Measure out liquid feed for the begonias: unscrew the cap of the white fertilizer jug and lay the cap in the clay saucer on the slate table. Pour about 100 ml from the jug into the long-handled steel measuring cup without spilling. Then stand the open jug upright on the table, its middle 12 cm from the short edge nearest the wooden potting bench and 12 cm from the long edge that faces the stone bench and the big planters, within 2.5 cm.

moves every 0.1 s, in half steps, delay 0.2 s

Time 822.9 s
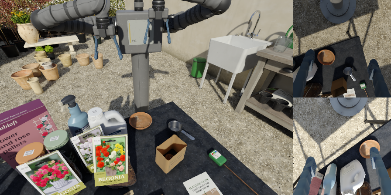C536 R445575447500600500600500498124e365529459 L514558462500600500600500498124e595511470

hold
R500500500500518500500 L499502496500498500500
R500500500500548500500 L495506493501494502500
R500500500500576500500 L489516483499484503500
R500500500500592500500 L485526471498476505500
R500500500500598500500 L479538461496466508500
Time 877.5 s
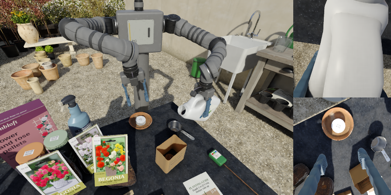C536 R487611392513599504597486521074e409534434 L574640406504600502455500589089e611568478

L499500503503500497500
L499500503502500495500
L499500503502500495500
L500500500502500495500
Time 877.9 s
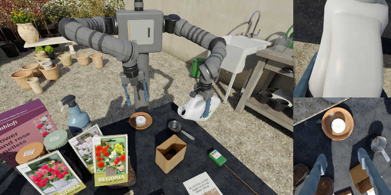C536 R487611392513599504597486521074e409534434 L574641406505600503455500589089e611568478

L500500500
L500500500502500495500
hold
L500500500502500495500
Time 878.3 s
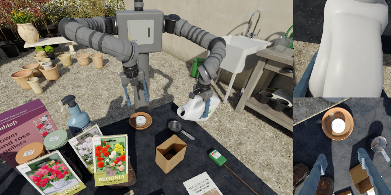C536 R487611392513599504597486521074e409534434 L574642406507600504455500589089e610567476

L500500500502500495500
L500500500502500495500
hold
L499498503501500497500
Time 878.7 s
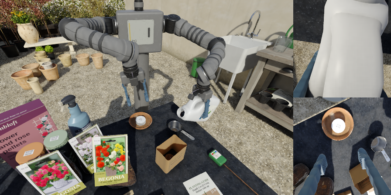C536 R487611392513599504597486521074e409534434 L574642407510599505455500589089e608567475

L499498503501500497500
hold
L500498500501500497500
hold
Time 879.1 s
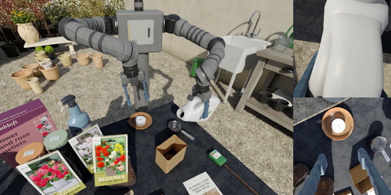C536 R487611392513599504597486521074e409534434 L574643407512599506455500589089e608567475

L500496500
hold
hold
hold
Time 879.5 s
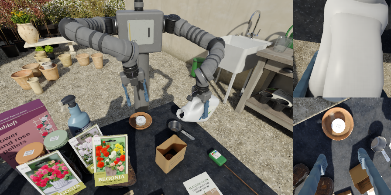C536 R487611392513599504597486521074e409534434 L574643407513599506455500589089e607567474

hold
hold
hold
hold
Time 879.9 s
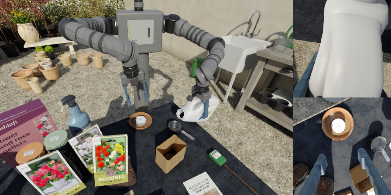C536 R487611392513599504597486521074e409534434 L574643407513599506455500589089e607567474

hold
hold
hold
hold
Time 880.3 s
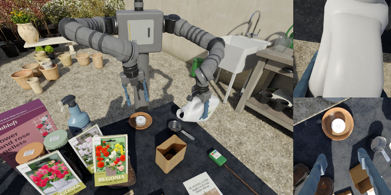C536 R487611392513599504597486521074e409534434 L574643407513599506455500589089e607567474

hold
hold
hold
hold
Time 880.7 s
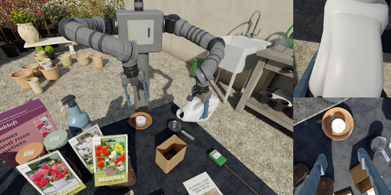C536 R487611392513599504597486521074e409534434 L574643407513599506455500589089e607567474

hold
hold
hold
hold
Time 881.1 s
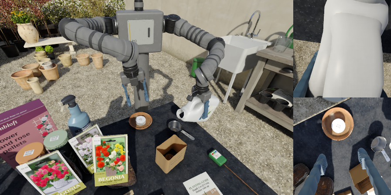C536 R487611392513599504597486521074e409534434 L574643407513599506455500589089e607567474

hold
hold
L500496500
L500496500501500497500
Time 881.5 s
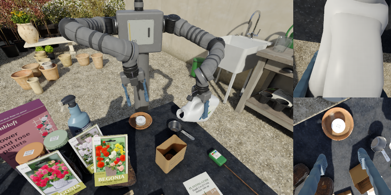C536 R487611392513599504597486521074e409534434 L574643407513599506455500589089e607567474

L500498500
hold
L500498500501500497500
L500498500501500497500
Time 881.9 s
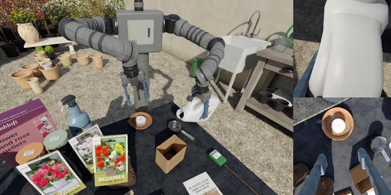C536 R487611392513599504597486521074e409534434 L574643407513599507455500589089e607567474

L500498500502500495500
hold
L500498500
L498498501501500497500
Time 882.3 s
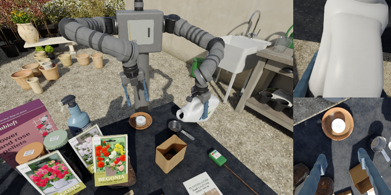C536 R487611392513599504597486521074e409534434 L574644407515599507455500589089e606567473

L498496501501500497500
L498496501503500497500
hold
L500494500501500497500
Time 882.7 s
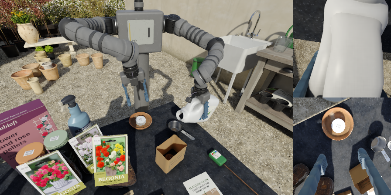C536 R487611392513599504597486521074e409534434 L575644407517598508455500589089e605567472

L500494500501500497500
L500494500500500496500
L500492500
L500492500501500497500
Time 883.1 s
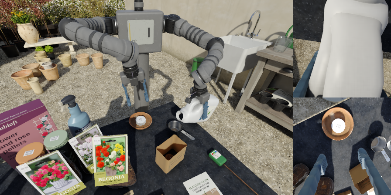C536 R487611392513599504597486521074e409534434 L574644407518598509455500589089e605566472

L500490500501500497500
hold
L500492500501500497500
L500492500501500497500
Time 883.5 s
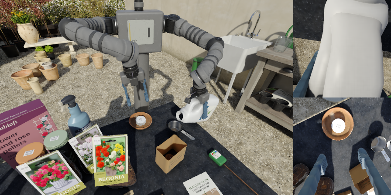C536 R487611392513599504597486521074e409534434 L575644407520598510455500589089e604566471

L500492500501500497500
hold
hold
hold
